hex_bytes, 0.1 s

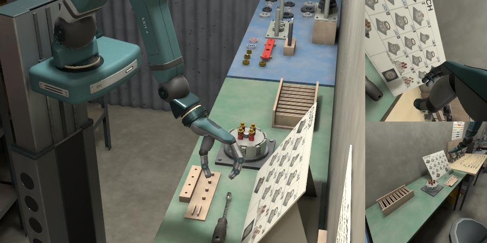R 74 826 1170, -2 86 -51, 97 -10 -20, 43, tips 15 18 124, 24 76 125, 7 77 125. Base. Camera 1041, -1 50 86, 100 2 0

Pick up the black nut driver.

8008008008008008008C7800800800800800800800800800800800800
